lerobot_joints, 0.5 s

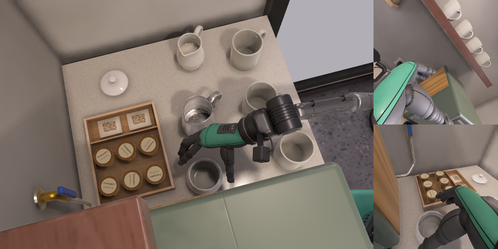R joints 5 40 24 102 35 -67 52, 514 -509 111, 46 32 -83, 61 -79 3, 96, tips 15 -13 123, 21 105 125, 4 106 125, -13 107 122, -28 104 102. L joints 46 22 4 122 -112 75 -96, 467 115 489, 11 -99 -2, -99 -11 1, 96, tips 15 12 123, 21 -106 124, 4 -106 125, -13 -107 122, -28 -104 102. Torso joints 337. Camera 598 -382 889, -12 -29 -95, -86 51 -5
{"right_j1.pos": 4.7, "right_j2.pos": 39.7, "right_j3.pos": 24.3, "right_j4.pos": 101.8, "right_j5.pos": 35.1, "right_j6.pos": -66.8, "right_j7.pos": 51.8, "right_grip.pos": 100, "right_thumb_x.pos": 15.2, "right_thumb_y.pos": -12.6, "right_thumb_z.pos": 122.9, "right_index_x.pos": 21.1, "right_index_y.pos": 104.6, "right_index_z.pos": 124.6, "right_middle_x.pos": 3.5, "right_middle_y.pos": 106.1, "right_middle_z.pos": 125.4, "right_ring_x.pos": -12.6, "right_ring_y.pos": 106.6, "right_ring_z.pos": 121.9, "right_little_x.pos": -28.0, "right_little_y.pos": 104.5, "right_little_z.pos": 102.1, "left_j1.pos": 45.6, "left_j2.pos": 22.4, "left_j3.pos": 4.3, "left_j4.pos": 122.0, "left_j5.pos": -112.4, "left_j6.pos": 74.8, "left_j7.pos": -95.9, "left_grip.pos": 100, "left_thumb_x.pos": 15.0, "left_thumb_y.pos": 11.9, "left_thumb_z.pos": 123.1, "left_index_x.pos": 21.1, "left_index_y.pos": -105.6, "left_index_z.pos": 124.2, "left_middle_x.pos": 4.0, "left_middle_y.pos": -106.2, "left_middle_z.pos": 125.3, "left_ring_x.pos": -12.6, "left_ring_y.pos": -106.9, "left_ring_z.pos": 121.5, "left_little_x.pos": -28.1, "left_little_y.pos": -104.4, "left_little_z.pos": 102.2, "t1.pos": 336.9}

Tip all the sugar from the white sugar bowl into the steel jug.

{"right_j1.pos": 6.2, "right_j2.pos": 42.9, "right_j3.pos": 27.6, "right_j4.pos": 106.4, "right_j5.pos": 38.1, "right_j6.pos": -74.7, "right_j7.pos": 53.1, "right_grip.pos": 100, "right_thumb_x.pos": 15.2, "right_thumb_y.pos": -12.6, "right_thumb_z.pos": 122.9, "right_index_x.pos": 21.2, "right_index_y.pos": 105.9, "right_index_z.pos": 124.1, "right_middle_x.pos": 3.6, "right_middle_y.pos": 106.3, "right_middle_z.pos": 125.4, "right_ring_x.pos": -13.1, "right_ring_y.pos": 107.2, "right_ring_z.pos": 121.2, "right_little_x.pos": -28.0, "right_little_y.pos": 104.7, "right_little_z.pos": 102.2, "left_j1.pos": 45.6, "left_j2.pos": 22.4, "left_j3.pos": 4.2, "left_j4.pos": 122.0, "left_j5.pos": -112.4, "left_j6.pos": 74.8, "left_j7.pos": -95.9, "left_grip.pos": 100, "left_thumb_x.pos": 15.0, "left_thumb_y.pos": 11.9, "left_thumb_z.pos": 123.1, "left_index_x.pos": 21.1, "left_index_y.pos": -105.6, "left_index_z.pos": 124.2, "left_middle_x.pos": 4.0, "left_middle_y.pos": -106.2, "left_middle_z.pos": 125.3, "left_ring_x.pos": -12.6, "left_ring_y.pos": -106.9, "left_ring_z.pos": 121.5, "left_little_x.pos": -28.1, "left_little_y.pos": -104.4, "left_little_z.pos": 102.2, "t1.pos": 336.9}
